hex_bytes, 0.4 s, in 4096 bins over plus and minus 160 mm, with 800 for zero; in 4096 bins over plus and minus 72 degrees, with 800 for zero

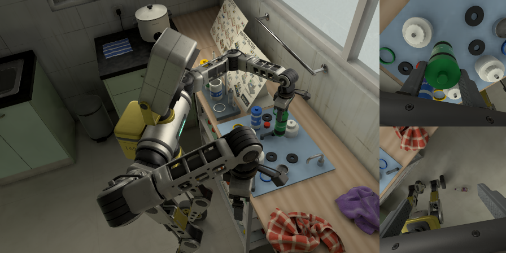R 55 679 368, 0 100 0, -26 0 -96, 110. L 304 966 910, 1 100 0, -59 0 -81, 52. Base. Camera 1158, -9 74 67, 99 12 0

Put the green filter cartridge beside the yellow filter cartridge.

8008008008008008000005237EA473800800800967800800800
